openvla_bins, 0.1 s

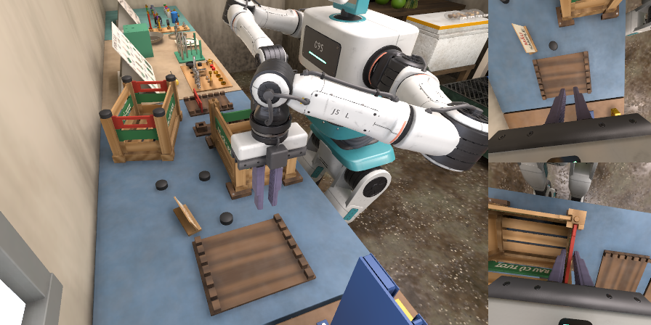R 65 -49 870, 0 77 64, 33 60 -73, 19. L 45 79 615, 1 78 63, 94 -21 25, 20. Base. Camera 667, -1 -77 -64

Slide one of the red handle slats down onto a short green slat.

128 128 128 128 128 128 40 128 128 128 128 128 128 39 128 128 128
